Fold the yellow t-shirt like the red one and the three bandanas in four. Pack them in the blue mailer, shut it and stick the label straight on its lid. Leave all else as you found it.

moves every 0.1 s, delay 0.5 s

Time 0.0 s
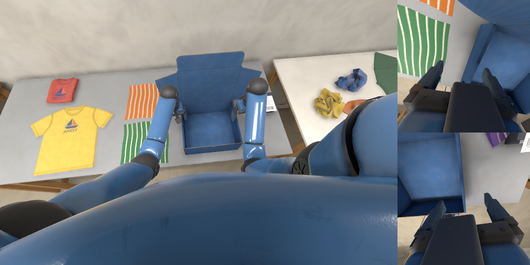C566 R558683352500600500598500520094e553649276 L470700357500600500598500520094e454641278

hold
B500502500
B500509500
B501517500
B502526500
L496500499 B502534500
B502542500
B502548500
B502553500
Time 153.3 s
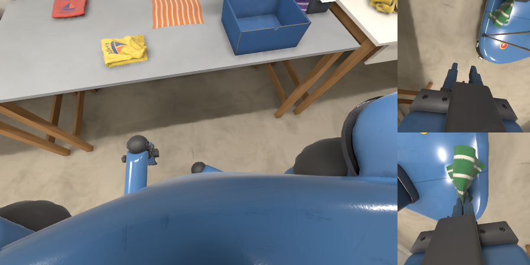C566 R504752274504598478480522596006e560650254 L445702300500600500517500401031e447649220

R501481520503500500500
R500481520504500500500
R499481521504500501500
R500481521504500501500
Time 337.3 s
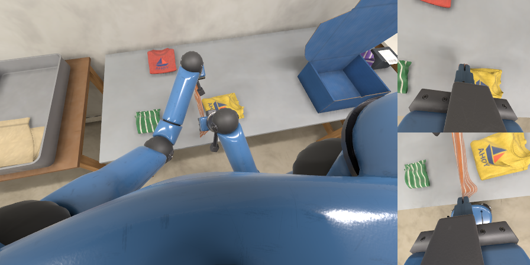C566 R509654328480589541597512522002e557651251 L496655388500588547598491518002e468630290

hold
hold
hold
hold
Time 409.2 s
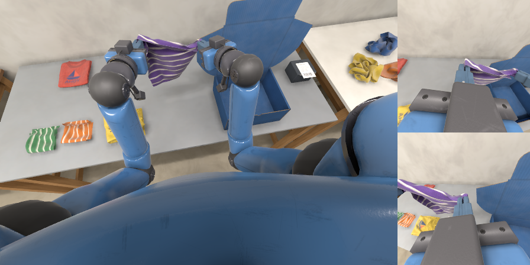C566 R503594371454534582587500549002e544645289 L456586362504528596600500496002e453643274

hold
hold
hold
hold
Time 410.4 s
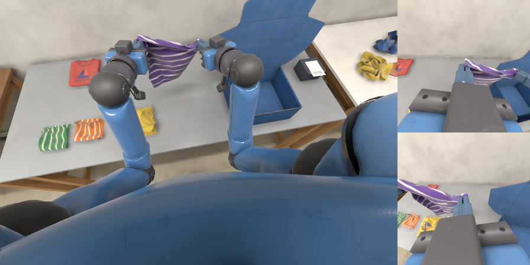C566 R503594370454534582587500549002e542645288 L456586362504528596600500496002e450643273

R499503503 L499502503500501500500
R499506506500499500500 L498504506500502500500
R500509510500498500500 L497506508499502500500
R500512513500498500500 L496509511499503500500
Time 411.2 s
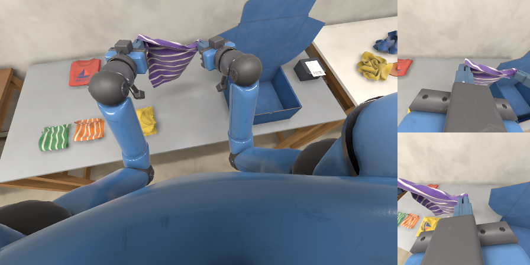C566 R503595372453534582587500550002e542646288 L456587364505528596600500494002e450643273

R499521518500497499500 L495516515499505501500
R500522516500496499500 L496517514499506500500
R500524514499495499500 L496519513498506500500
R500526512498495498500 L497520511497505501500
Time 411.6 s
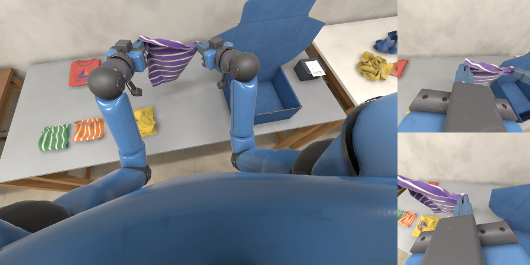C566 R502603380449536578584500554002e544646287 L454593371511531595599500488002e447643273

R500527511496496497500 L497521509496504501500
R500527510495497496500 L497522508496504501500
R500527508495496496500 L497522508496504501500
R501527506495496495500 L497521506496503501500
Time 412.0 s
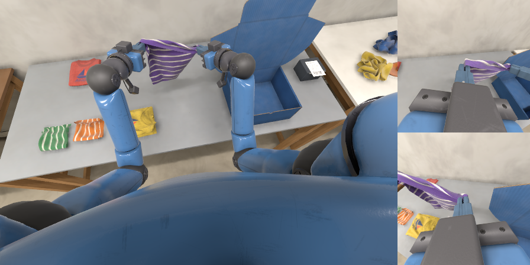C566 R502613388445537575581500559002e546646287 L451601378519533592598500480002e444644273

R501524505496497496500 L498519504496502501500
R501520503497498496500 L499516502496502501500
R501516501497498497500 L499513501497502501500
R501511500498499498500 L499508500
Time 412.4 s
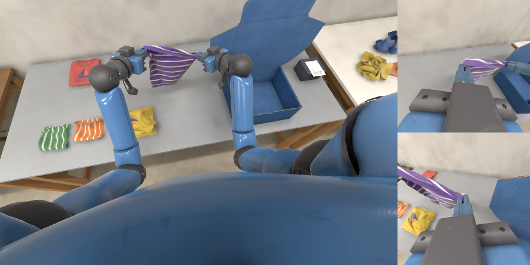C566 R502625393442544569576500564002e547646288 L450611382525539589596500473002e442644272

R501506500498499498500 L499505500499500500500
hold
L499499499500500500500
R501500499
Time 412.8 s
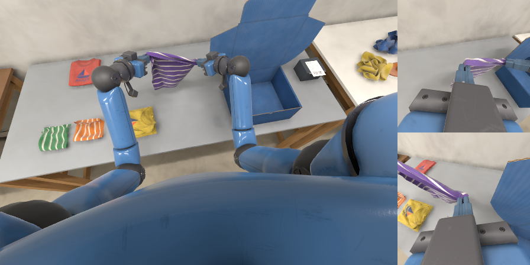C566 R502635395441551563573500568003e547645289 L450619384528544585595500469002e442644272

hold
hold
R501500500
hold
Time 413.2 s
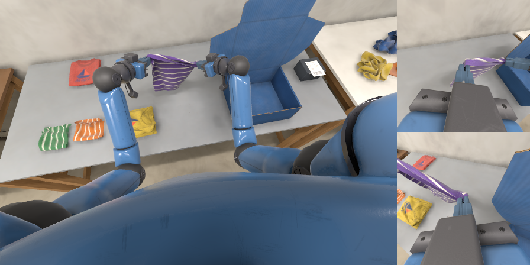C566 R502637395441553561572500569003e547645290 L450622384528546584595500469002e442644272

hold
hold
hold
R501501499 L499500499
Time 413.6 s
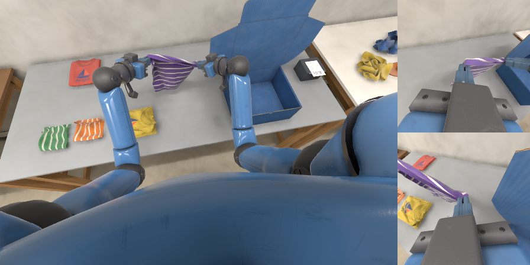C566 R502637395441553561572500569003e547645290 L450622384528546584595500468002e442644272

R501504498 L500503498500500500500
R501508497499501499500 L500507496499500501500
R502512495498501498500 L500511494498500501500
R503516492498500498500 L501515490497499501500
R503519489498500497500 L502518486496499501500
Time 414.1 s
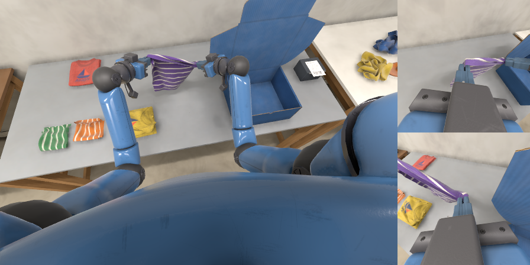C566 R502638395441553561572500569003e547645290 L450622384528546584595500468002e442644272

R503521486497500497500 L503520483496500501500
R504521485497500497500 L503522481496500501500
R504520483497501496500 L504521479495500502500
R504518482497501496500 L504519477495500502500
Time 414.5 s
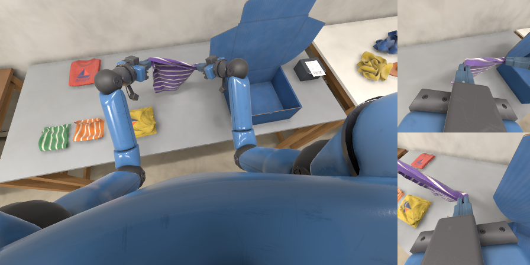C566 R502641393442555560572500569003e547646288 L450625383528548583595500468002e442645270

R504517481497500497500 L504517476496500501500
R504516481497500497500 L505516476497500501500
R505515481498500497500 L505517476497500501500
R505515482498500497500 L504517476496500501500
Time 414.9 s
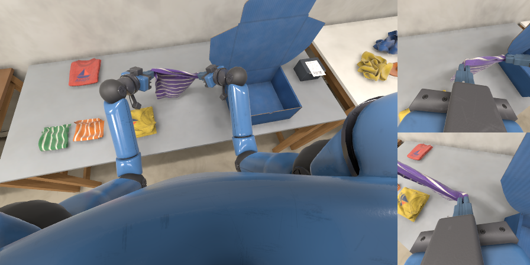C566 R503649389443558558572501569003e548648282 L451633377527552581595500468002e443647262

R504516483497500497500 L504518476496500501500
R503516484497500497500 L504519477496500502500
R504516484497500497500 L505519478496500502500
R504516484497500497500 L505519478496500501500
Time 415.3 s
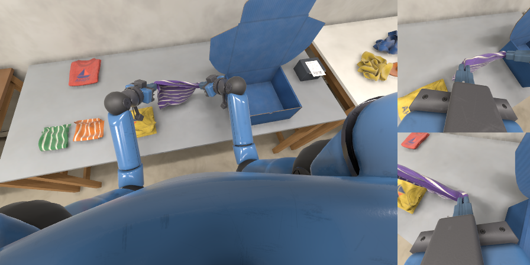C566 R505658380447564555572500569002e549649274 L453643366526559577595500468002e445650253

R503516484497500497500 L504519478496500501500
R503516484497500497500 L504519478496500501500
R503516485497500497500 L504520479496500501500
R504516486497500497500 L504521479496500501500
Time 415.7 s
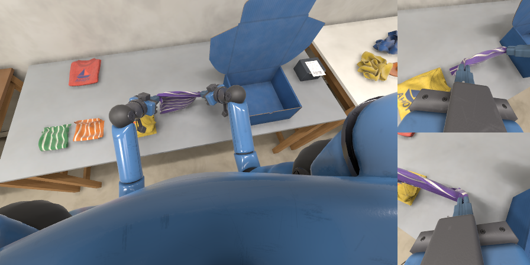C566 R506664373449568553572500569002e550651267 L455650357525563574595500468002e446651242

R504516486498500497500 L504521479495500502500
R503516486498500497500 L504521480496500502500
R503515486497501497500 L504522481496499501500
R503515486497501498500 L504523481496499501500
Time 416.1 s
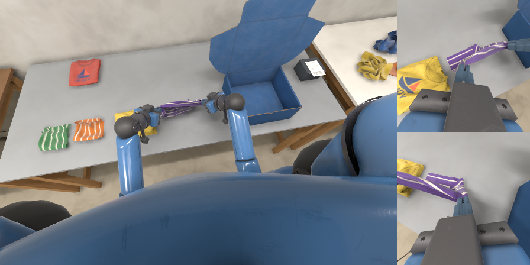C566 R508672365452573550572500569002e551651261 L457659346523568569595500468002e446651232

R502515487498501498500 L503523482496499501500
R503515487498501497500 L503524483495499501500
R503515488497501497500 L503524483495499501500
R502515489497501498500 L503524484496499501500
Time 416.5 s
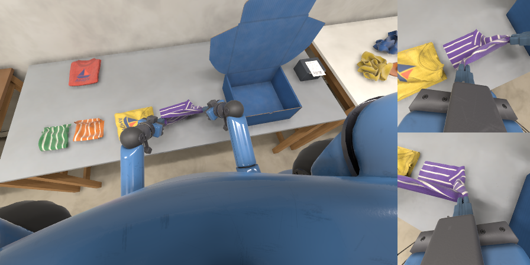C566 R509679359455576547572500569002e553651255 L459669337521573565595500468002e446650223

R502513490498501498500 L503523485496499501500
R502511490498501498500 L503521487496500502500
R502509491 L503517490497500501500
R501507494499500499500 L502513492
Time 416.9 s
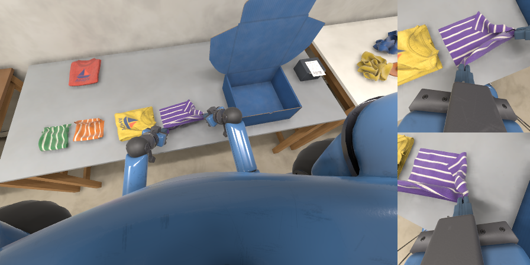C566 R510686353459580544573500568002e554651251 L461679329519578560595500470002e445648216

R501505497499500499500 L501509494499500500500
R501503498 L500506497499500501500
L500502499
hold
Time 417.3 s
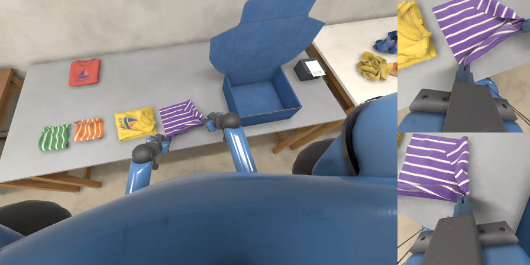C566 R511692348462583542574500567002e555650247 L462690323517582555596500471002e443647211

hold
hold
R500500500500500500524
L500500500
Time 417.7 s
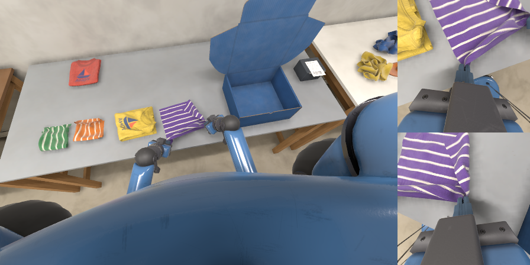C566 R512694347463584541574500567002e556650246 L463694320516583554596500472002e443647209

hold
hold
hold
hold
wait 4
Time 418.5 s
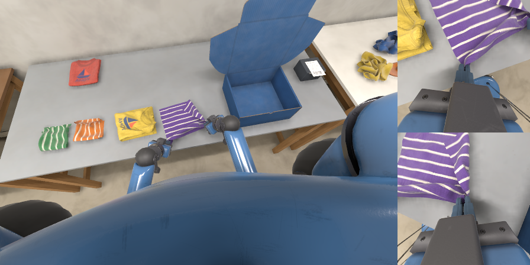C566 R512694346463584541574500567008e556650246 L463694320516583554596500472002e442647209

R500500499
R502500497499500499500
R504497496
R505493495498500499500
R503488496497501497500
R500483501495502495500
R496481506493502495500
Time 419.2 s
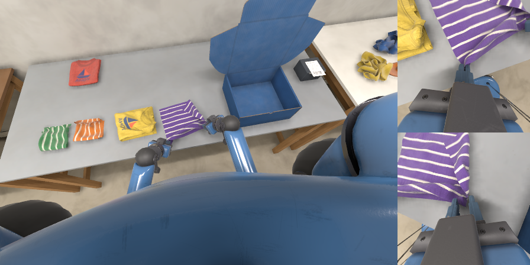C566 R512694346463584541574500567026e556650246 L463694320516583554596500472002e442647209

R491481512493501495500
R488485515493502494500
R486492518493503494500
R484498519493503495500
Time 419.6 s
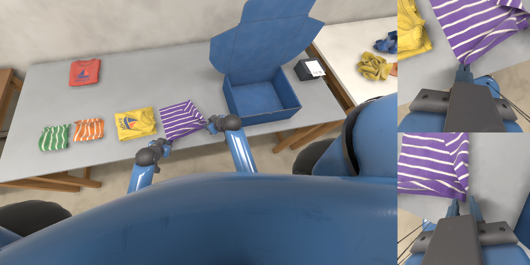C566 R513691345466586539575500566026e556650246 L463694320516583554596500472002e442647209

R482501519494503496500
R482502519496503497500
R482503520496503497500
R481503520496503497500
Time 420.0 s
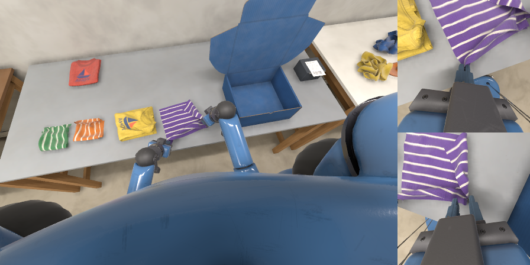C566 R510684349474592530577500564026e552651259 L463694320516583554596500472002e442647209

R482504519497502498500
R482504519497502498500
R482504519496503497500
R482504519496503497500
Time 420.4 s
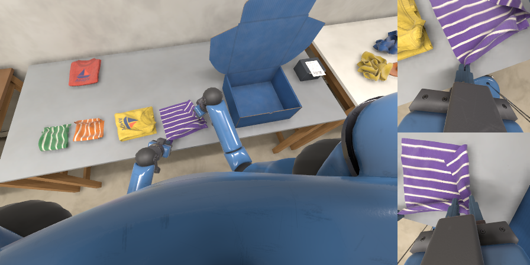C566 R504684356481595523579501561026e545649274 L463694320516583554596500472002e442647209

R482505519496503497500
R484506518495503496500
R486508515494503496500
R490510511493502496500
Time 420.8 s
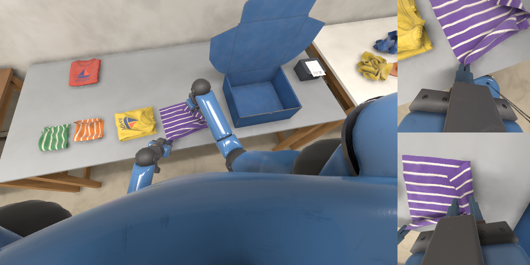C566 R496686365486597519582501558026e538646286 L463694320516583554596500472002e443647209

R494511507493501496500
R497509504495500497500
R499506501497500498500
hold
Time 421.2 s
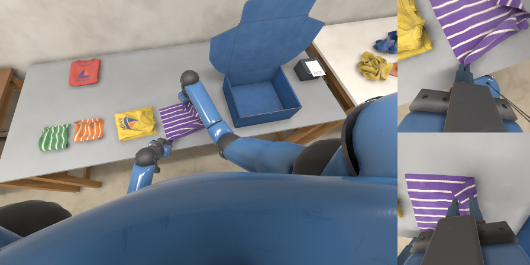C566 R487688375493599511585500553026e530639298 L463694320516583554596500472002e443647209

hold
R500500500500500500500
hold
hold
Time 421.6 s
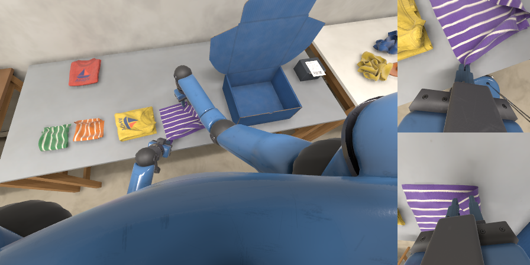C566 R484693378499600502586500551026e524631308 L463694320516583554596500472002e443647209

R500501499
R500503498
R500505496
R499507495
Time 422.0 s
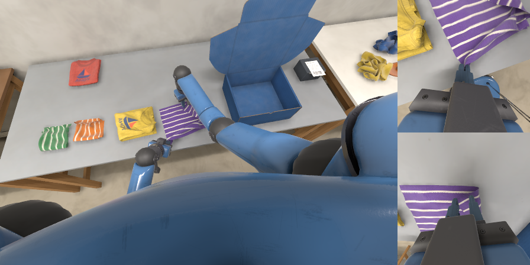C566 R483694378500600500586500551026e523630309 L463694320516583554596500472002e442647209

R499506496
R500503498
R500501499
hold
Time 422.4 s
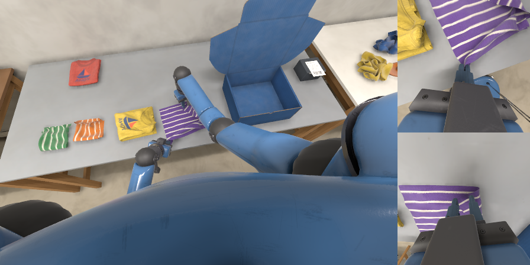C566 R483695378500600500586500551026e523630308 L463694320516583554596500472002e443647209

hold
hold
R500501500
R500502500
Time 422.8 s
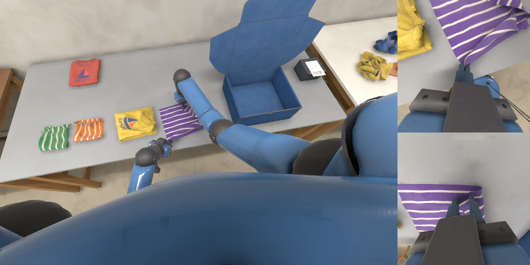C566 R483697376500600500586500551026e523631307 L463694320516583554596500472002e443647209

hold
R501502499
R501503499
R500503500
R500503500
R500503500
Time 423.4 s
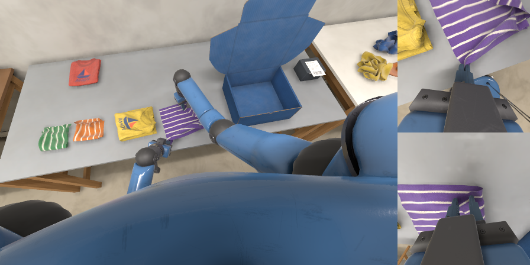C566 R483697376500600500586500551026e523631307 L463694320516583554596500472002e443647209

hold
hold
R500503500500500500497
R500503500500500500496
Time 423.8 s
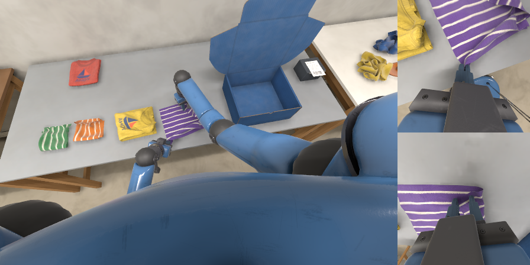C566 R483698376500600500586500551026e523631307 L463694320516583554596500472002e442647209

R500503500500500500508
hold
R500503500500500500497
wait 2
R500503500500500500497
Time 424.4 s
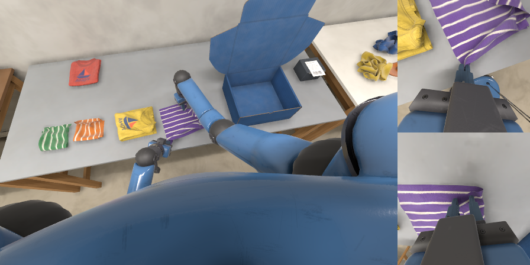C566 R483698376500600500586500551026e523631308 L463694320516583554596500472002e442647210

hold
R500503500500500500497
hold
R501503500500500500497
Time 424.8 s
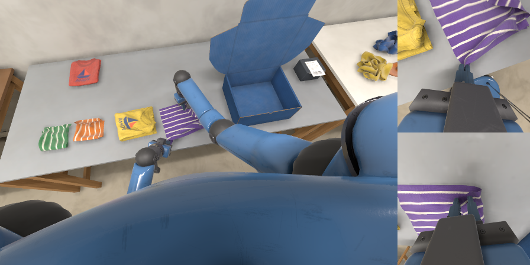C566 R483698376500600501586500551020e523631308 L463694320516583554596500472002e442647210

hold
R501503500500500500497
hold
R500503499500500500497
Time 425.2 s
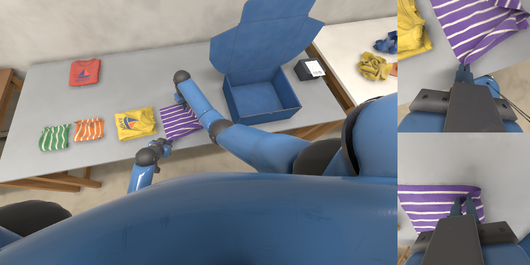C566 R483698377500600501586500551015e523631308 L463694320516583554596500472002e442647210

hold
R501504500500500500497
R501503500
hold
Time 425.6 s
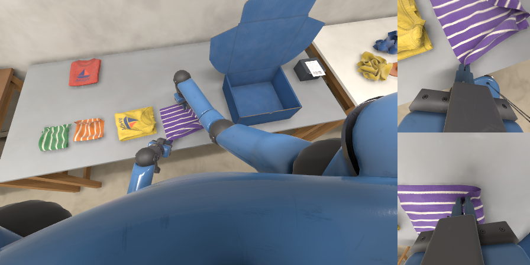C566 R483698377500600501586500551009e523631308 L463694320516583554596500472002e443647210

hold
hold
hold
hold
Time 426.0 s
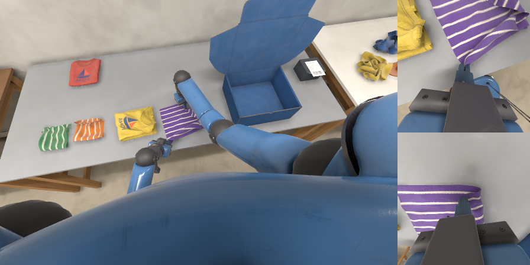C566 R483698377500600501586500551000e523631308 L463694320516583554596500472002e442647210

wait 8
R501501500
R502498500501501499500
R503493501502503498500
R505488503504504497500
R508484505506505496500
R510484506506506496500
R513487509506508496500
R515490511507509496500
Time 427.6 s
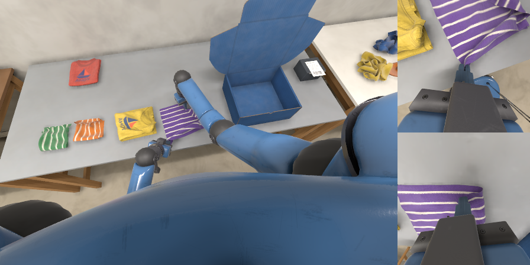C566 R484698376500600501586499551000e524632307 L463694320516583554596500472002e443647209

R516492512507510496500
R517495512507510497500
R518499511507509497500
R519502510507508497500
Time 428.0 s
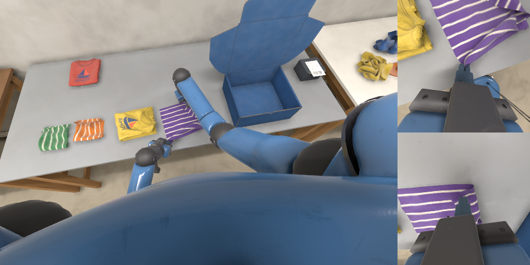C566 R487692378506599509590491543000e524633305 L463694320516583554596500472002e443647209

R518505509506507497500
R517507508506507497500
R517509508506507496500
R516510507506506496500
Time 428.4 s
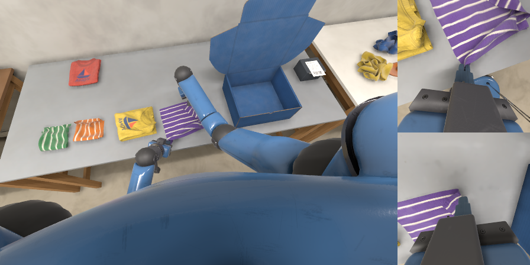C566 R494688383513598517594483528000e526634304 L463694320516583554596500472002e443647209

R513511506506505497500
R509511504505504498500
R506509502503503498500
R503505501
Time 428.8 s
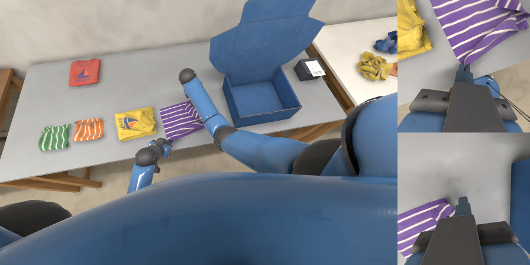C566 R502690387520595525596476515000e528636303 L463694320516583554596500472002e442647209

hold
R500500500501500500500
hold
hold
